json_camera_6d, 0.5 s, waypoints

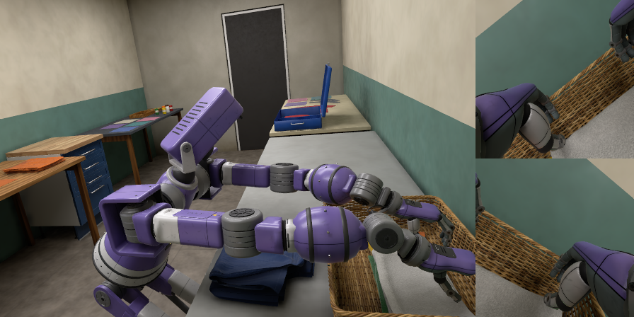R 473 277 693, 45 87 19, 85 -36 -39, 29, tips 15 25 124, 21 69 126, 4 69 125, -13 70 121. L 514 220 877, 45 87 18, -85 36 40, 29, tips 15 -25 124, 21 -69 125, 4 -69 125, -12 -70 122. Base. Camera 608, -12 -95 -28
{"right": {"position": [0.473, 0.277, 0.693], "rotation": [0.269, -0.334, 0.903, 0.850, -0.359, -0.386], "gripper": 0.029, "thumb": [0.015, 0.025, 0.124], "index": [0.021, 0.069, 0.126], "middle": [0.004, 0.069, 0.125], "ring": [-0.013, 0.070, 0.121]}, "left": {"position": [0.514, 0.220, 0.877], "rotation": [-0.280, 0.336, -0.899, -0.846, 0.356, 0.396], "gripper": 0.029, "thumb": [0.015, -0.025, 0.124], "index": [0.021, -0.069, 0.125], "middle": [0.004, -0.069, 0.125], "ring": [-0.012, -0.070, 0.122]}, "base": [0.000, 0.000, 0.000]}

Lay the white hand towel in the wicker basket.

{"right": {"position": [0.460, 0.244, 0.686], "rotation": [0.255, -0.329, 0.909, 0.864, -0.345, -0.367], "gripper": 0.034, "thumb": [0.015, 0.023, 0.124], "index": [0.021, 0.071, 0.126], "middle": [0.004, 0.071, 0.125], "ring": [-0.013, 0.071, 0.121]}, "left": {"position": [0.501, 0.186, 0.868], "rotation": [-0.281, 0.331, -0.901, -0.856, 0.339, 0.391], "gripper": 0.034, "thumb": [0.015, -0.023, 0.124], "index": [0.021, -0.070, 0.125], "middle": [0.004, -0.072, 0.125], "ring": [-0.013, -0.072, 0.122]}, "base": [0.000, 0.000, 0.000]}
